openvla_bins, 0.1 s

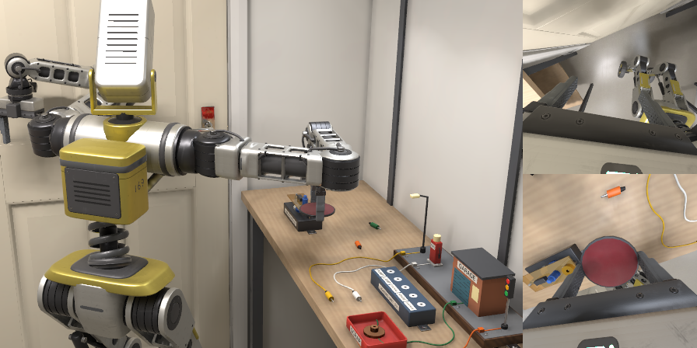R 148 93 1958, 0 94 34, 7 34 -94, 93. L -647 -90 2020, -1 94 34, 95 11 -30, 110. Base. Camera 846, 1 -94 -34

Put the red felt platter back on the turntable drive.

125 116 139 128 128 128 193 128 128 128 128 128 128 255 128 128 128
